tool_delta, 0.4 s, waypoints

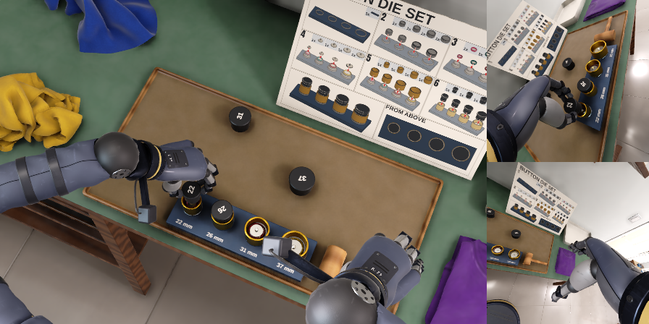R 154 925 244, 0 100 0, 65 0 76, 96, tips 15 -12 123, 21 106 124, 4 106 125, -13 107 122, -28 104 102. L -99 1214 487, 0 100 1, -94 0 -33, 29, tips 15 -24 124, 24 -68 125, 6 -68 125, -10 -41 57, -22 -42 51. Camera 1321, 0 91 41, 100 0 0

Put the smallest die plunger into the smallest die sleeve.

R501501500 L501503504499501501485t501486496i499507498m500507497r501501501l501501501
